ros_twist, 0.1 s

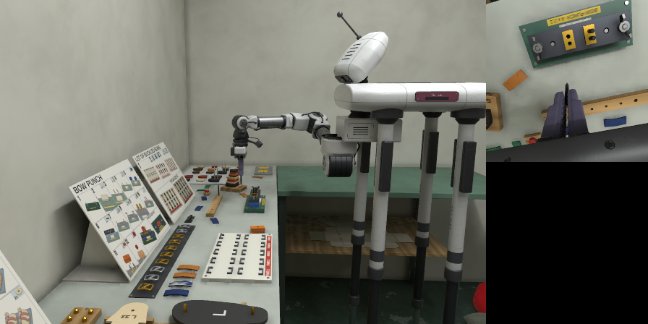R 634 -211 144, 0 0 -100, 0 100 0, 5. Base. Camera 481 1518 516, 8 -98 -18, -100 -8 -1

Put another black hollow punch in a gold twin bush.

twist: {linear: {x: -0.139, y: 0.038, z: -0.031}, angular: {x: -0.05, y: -0.10, z: 0.00}}
gripper: {position: 0.000}
cmd_vel: {linear: {x: 0.000, y: 0.000}, angular: {z: 0.00}}
